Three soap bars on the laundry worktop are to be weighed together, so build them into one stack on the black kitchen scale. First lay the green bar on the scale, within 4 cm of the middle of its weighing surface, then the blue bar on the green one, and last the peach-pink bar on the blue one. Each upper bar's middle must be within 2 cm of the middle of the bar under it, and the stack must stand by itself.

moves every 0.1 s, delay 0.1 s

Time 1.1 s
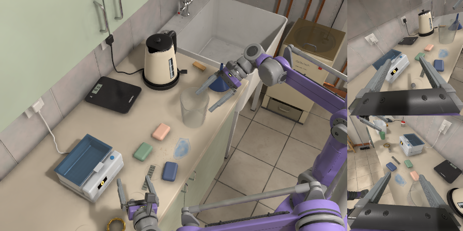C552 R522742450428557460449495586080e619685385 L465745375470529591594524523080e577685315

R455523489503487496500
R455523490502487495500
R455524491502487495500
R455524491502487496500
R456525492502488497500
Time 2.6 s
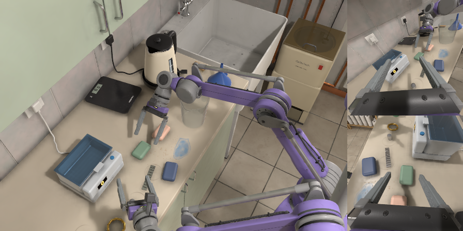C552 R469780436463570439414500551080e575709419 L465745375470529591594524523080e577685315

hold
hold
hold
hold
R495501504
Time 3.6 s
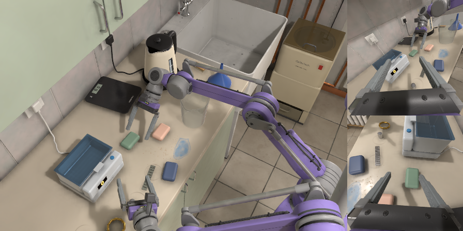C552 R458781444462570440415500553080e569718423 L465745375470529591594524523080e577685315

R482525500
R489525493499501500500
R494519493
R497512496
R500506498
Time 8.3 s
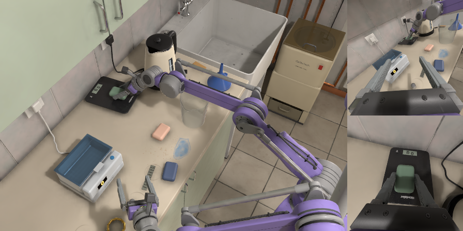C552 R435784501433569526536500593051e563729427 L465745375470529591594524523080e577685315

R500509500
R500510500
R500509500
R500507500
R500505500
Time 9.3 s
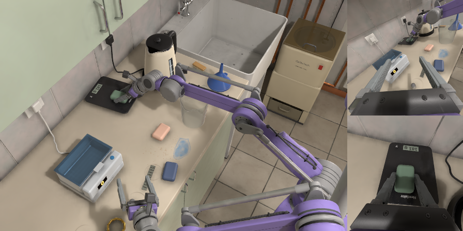C552 R435789501433569526536500593051e562731427 L465745375470529591594524523080e577685315

L512517511498504497500
R500499500 L518525516497507495500
R502494499 L523531519496511494500
R505486498 L526533520495513493500
R512475496 L528532520495514492500
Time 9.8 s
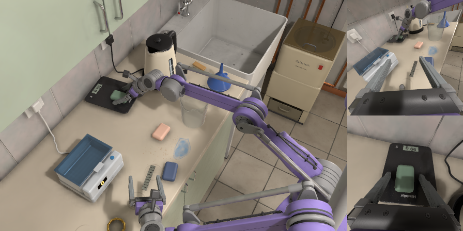C552 R435788501433569526536500593080e563730427 L474757383485536592598517509080e572685315

R521467494500499501500 L528531519495514492500
R532466491500499502500 L527531518495513492500
R540470489501499503500 L526531518495511493500
R545475488501498504500 L520527516496509495500
R548478489501498504500 L513522513497506497500
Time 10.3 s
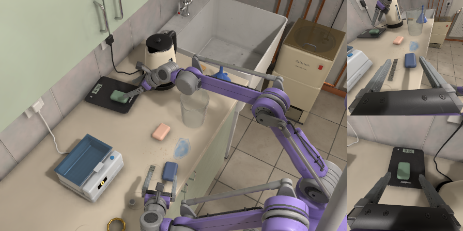C552 R451771496430566526535500594080e575711421 L489775394512544589599503485080e560687318

R548479489502498504500 L506515509499503498500
R547479489502498504500 L503509506499502499500
R546479488501498504500
R545480489501498503500
R539482491501498502500 L500500500
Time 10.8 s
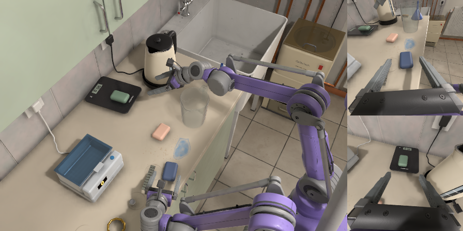C552 R478760490424560525531500595080e596693409 L491781398518545588598500480080e554689321

R531485493500499502500
R520490495
R512495497
R505498499
hold
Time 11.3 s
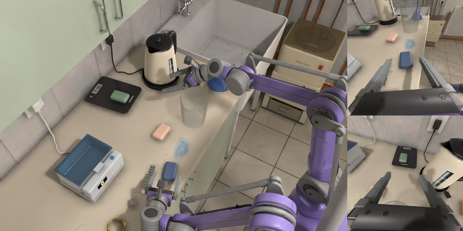C552 R490754487422558524530501595080e608688400 L491781398518545588598500480080e554689321

R500500500
hold
L500501500
L501505503
L501510507
L502517512
L503522514
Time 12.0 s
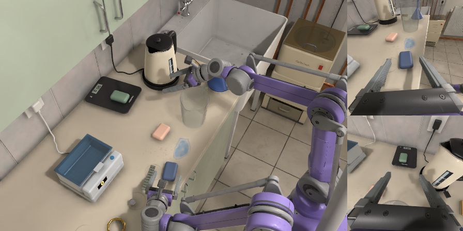C552 R491753487422558524530501595080e608688400 L492783399518545588598500480080e552690322

L503521514
L502517511500499500500
L502512507
L501507504
L500503502
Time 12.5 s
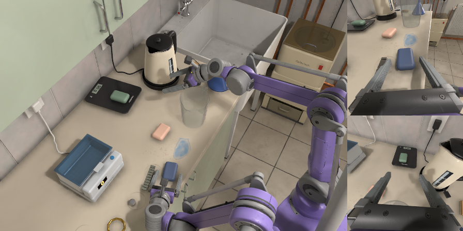C552 R491753487422558524530501595080e608688400 L493793406517545588598500481080e544694326

hold
hold
L500500500500500500460
L500500500500500500460
L500500500500500500460
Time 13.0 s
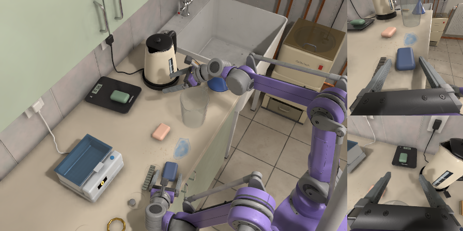C552 R491753487422558524530501595080e608688400 L493794406517545588598500481070e544694327

L500500500500500500460
L500500500500500500460
L500500500500500500490
L500499500500500500490
L500493500500500500490
L499486501
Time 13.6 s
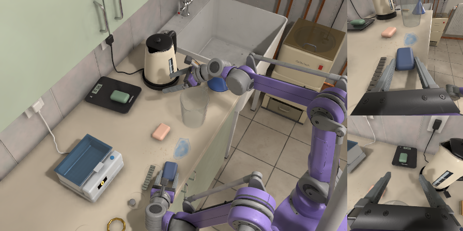C552 R490753487422558524530501595080e608688400 L493793406517545588598500481052e544694327

L495479509501498500500
L489475520501496500500
L482479532500494500500
L476486542500492500500
L472491547501490500500
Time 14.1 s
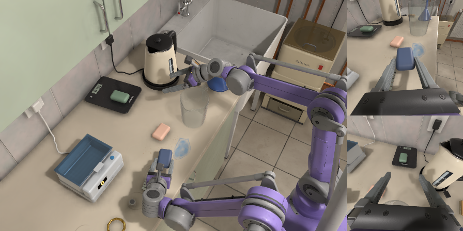C552 R491753487422558524530501595080e608687400 L487782417511545588599500488052e549692326

L471494547501489500500
L472495547501488500500
L472495547500487500500
L471495547500487501500
L471495547501487501500
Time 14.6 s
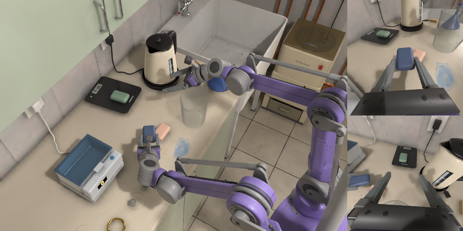C552 R491753487422558524530501595080e608688400 L471779443492545589600499509052e545696334

L471494547501487500500
L471493546500487500500
L472493546500487500500
L472493546501487501500
L472493546501488501500
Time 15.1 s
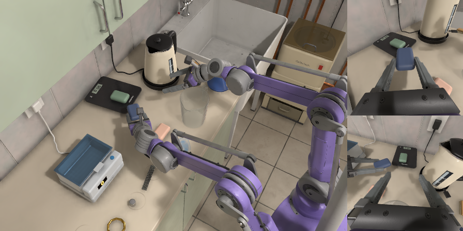C552 R491753487422558524530501595080e608687400 L456775468472545585595499532052e539704347

L472494546500489500500
L473496546500490500500
L474498544501491501500
L478503537501493501500
L483508528501495500500
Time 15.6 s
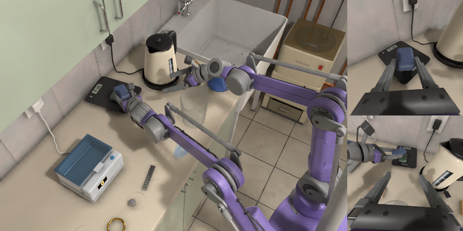C552 R491753487422558524530501595080e608687400 L441773493457545578588500548052e533722363

L490510516501497500500
L496511506
L499507501
hold
hold
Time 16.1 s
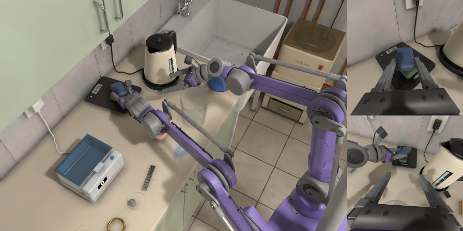C552 R491753487422558524530501595080e608688400 L438777499454544577586499551052e530735370

L499503500
L499506500
L499509499499499501500
L499510499
L500508500
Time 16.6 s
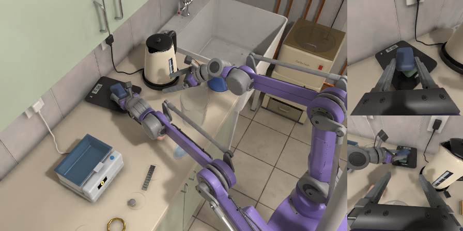C552 R490753487422558524530501595080e608688400 L437780499453545576585500552052e530735370

L500506500
L500505499
hold
L500501500
hold
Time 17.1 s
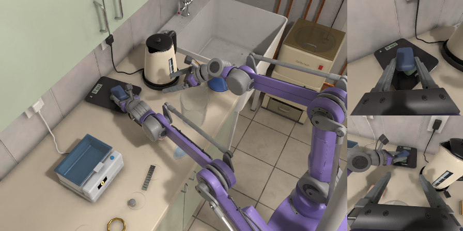C552 R491753487422558524530501595080e608687400 L437783499453545576585500552052e530736370

hold
L500500500
hold
hold
hold
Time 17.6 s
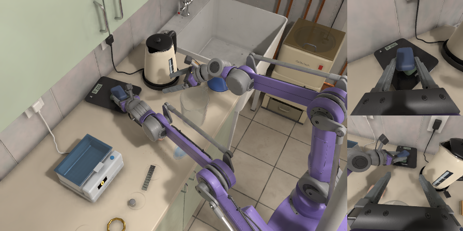C552 R491753487422558524530501595080e608688400 L437783499453545576585500552052e530736370

L500500500500500500529
hold
hold
hold
hold
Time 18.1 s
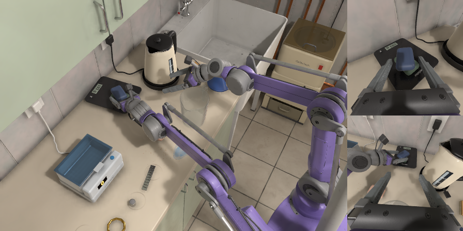C552 R491753487422558524530501595080e608688400 L437783499453545576585500552080e530736370

hold
L500499499
L502494497
L505487492500501500500
L509478487500502500500
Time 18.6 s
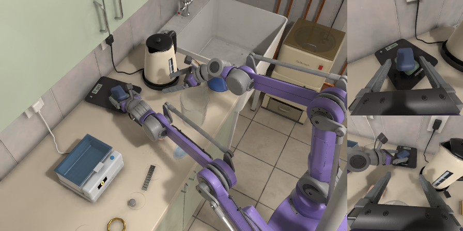C552 R490754487422558524530501595080e608688400 L438781498453545576585500552080e530735370

L513475480499505500500
L520480472498511499500
L524488468498515499500
L524494469499517500500
L522499472499518500500
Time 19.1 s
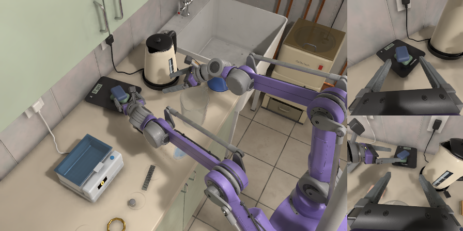C552 R491753487422558524530501595080e608688400 L448771484467547582593501536080e534717359

L521501474498518499500
L521502475498518499500
L520503474499518500500
L519503474498518500500
L519503474498518499500
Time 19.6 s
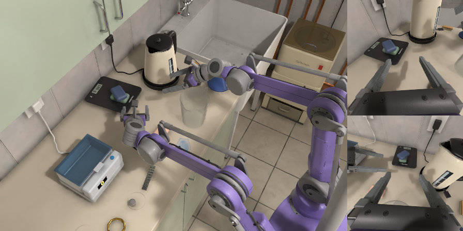C552 R491753487422558524530501595080e608688400 L459772469495549587600502504080e535709349

L519504474498518499500
L519504473498518499500
L521505471498518499500
L521506469498518500500
L521508472498516500500
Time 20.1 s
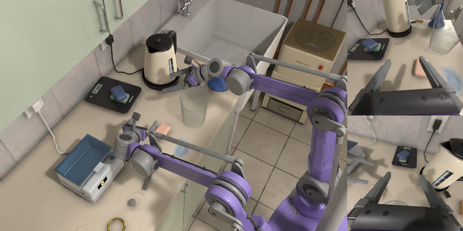C552 R491753487422558524530501595080e608688400 L470774454524551582596501472080e533707344

L520512477498513499500
L516514485499510499500
L509512494
L504509500499502500500
hold
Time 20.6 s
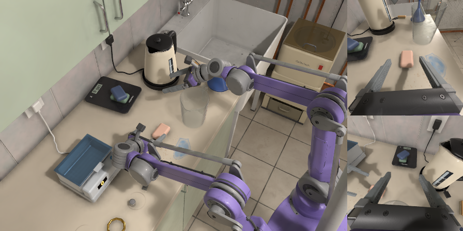C552 R490753487422558524530501595080e608688400 L478779445538552576589500455080e532707343

hold
hold
L501505503
L503511506
L506518510500501500500
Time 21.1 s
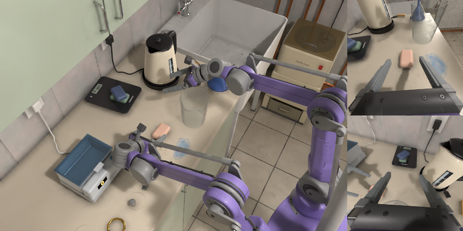C552 R491753487422558524530501595080e608687400 L479782447538553576589500455080e532708344

L507523513
L507522512
L505518510
L504512506
L503507504
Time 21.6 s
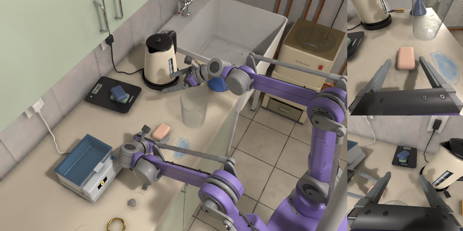C552 R491753487422558524530501595080e608688400 L482792452539553575589500454080e529713348

L501504502
hold
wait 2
L500500500500500500460
L500500500500500500460
L500500500500500500460
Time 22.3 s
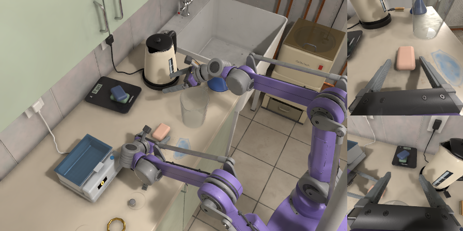C552 R491753487422558524530501595080e608688400 L483794453539553575589500454080e529714349

hold
L500500500500500500460
L500500500500500500460
L500500500500500500490
L500500500500500500490
L500496500500500500490
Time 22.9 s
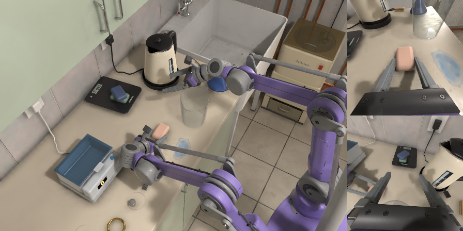C552 R491753487422558524530501595080e608688400 L483794453539553575589500454052e529714349

L500490500
L496481503500497500500
L488471510501492500500
L480468517501487500500
L473474523500484500500
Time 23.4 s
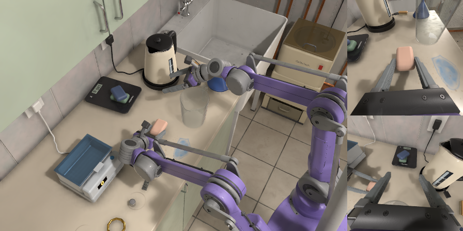C552 R491753487422558524530501595080e608688400 L480786455535553577591500459052e531711348

L471481526500482500500
L471485527501481500500
L473487526501481500500
L474489525501481500500
L474490526500481500500
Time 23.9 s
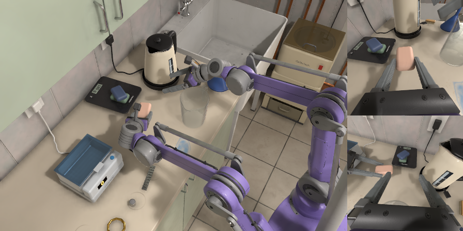C552 R491753487422558524530501595080e608688400 L465775469509553584600499490052e533711350

L474491526500481501500
L475492526500481501500
L474493527500481500500
L473493529501481500500
L472493532501481501500
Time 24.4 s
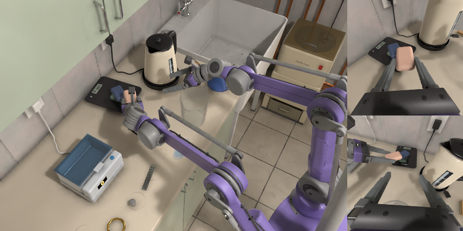C552 R491753487422558524530501595080e608687400 L451770483479554582597499525052e533716357

L474497531500483501500
L477502529500487501500
L483506521501491501500
L492509510501495500500
L497508503
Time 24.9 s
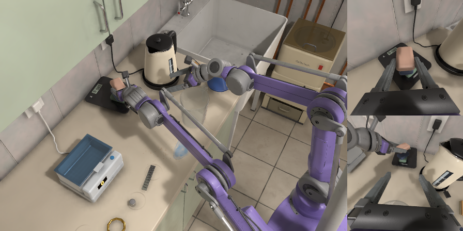C552 R490754487422558524530501595080e608688400 L438769498458553573587500550052e529737371

L499504500500499500500
L500501500
hold
hold
L500503500
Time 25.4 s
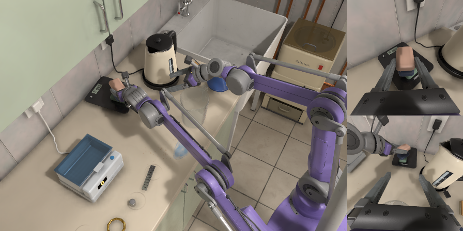C552 R491753487422558524530501595080e608688400 L437772499456553573585499552052e529740372

L500506500
L499509500500500501500
L499510500
L500509500
L500506500
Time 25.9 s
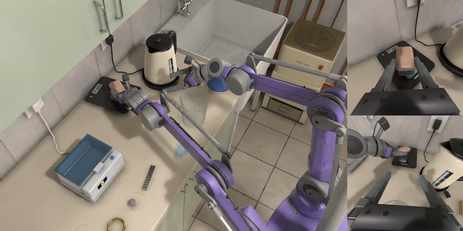C552 R491753487422558524530501595080e608688400 L437775499456553573585500552052e529740372

L500504500
L500503500
hold
hold
L500500500
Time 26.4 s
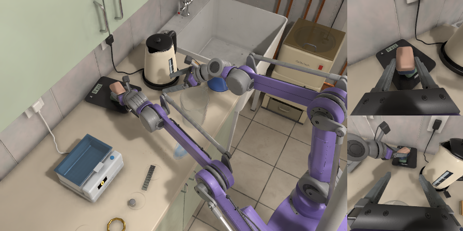C552 R491753487422558524530501595080e608687400 L437777499456553573585500552052e529740372

hold
hold
hold
L500500500500500500529
hold
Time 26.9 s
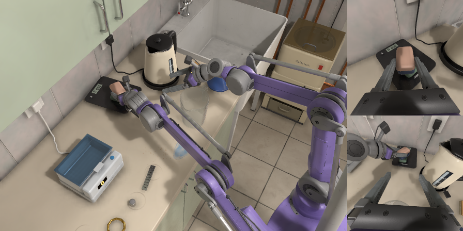C552 R491753487422558524530501595080e608688400 L437777499456553573585500552052e529740372

hold
hold
hold
hold
L500498499
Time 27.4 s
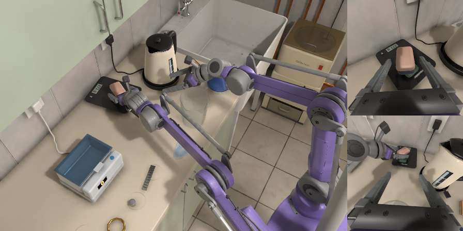C552 R491753487422558524530501595080e608688400 L437777499456553573585500552080e529740372

L502494497
L505487493
L509476487
L512468480
L516465473
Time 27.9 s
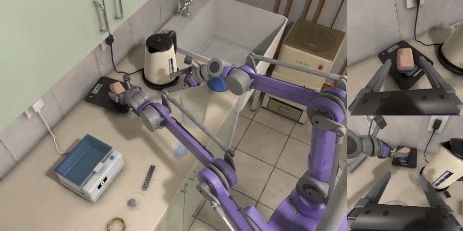C552 R490754487422558524530501595080e608688400 L439771496456553573585500552080e531731368

L518466469
L519468468
L518471471
L514475476
L510481482
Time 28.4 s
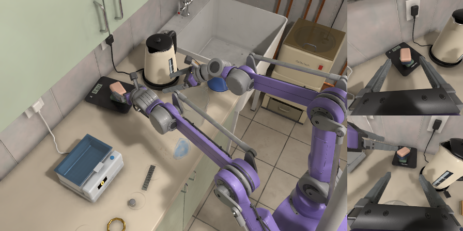C552 R491753487422558524530501595080e608688400 L449753480456553573585500552080e541707353

L507488489
L504493494
hold
L500499500
hold
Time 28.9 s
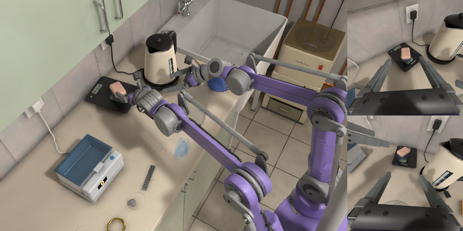C552 R491753487422558524530501595080e608688400 L452747474456553573585500552080e545702348

hold
hold
hold
hold
hold
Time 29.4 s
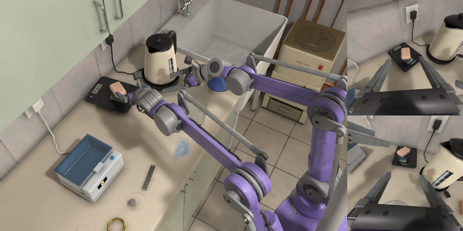C552 R491753487422558524530501595080e608688400 L452747474456553573585500552080e545702348

hold
hold
hold
hold
hold
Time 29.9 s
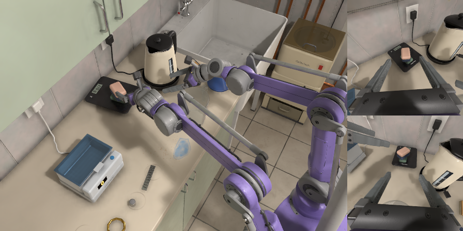C552 R491753487422558524530501595080e608688400 L452747474456553573585500552080e545702348

done
